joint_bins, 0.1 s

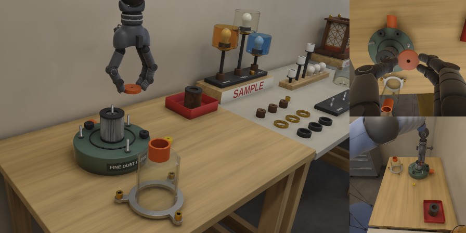R joints 115 20 -121 83 -72 26 -90, 880 -114 991, -1 0 -100, -48 -88 1, 48, tips 0 -36 177, 15 35 178, -15 35 178. Torso joints 635. Camera 387 713 1345, 35 -83 -43, -91 -41 7

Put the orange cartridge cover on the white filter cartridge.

126 121 129 123 129 129 131 57 128 128 128 128 128 128 128 128 128 128
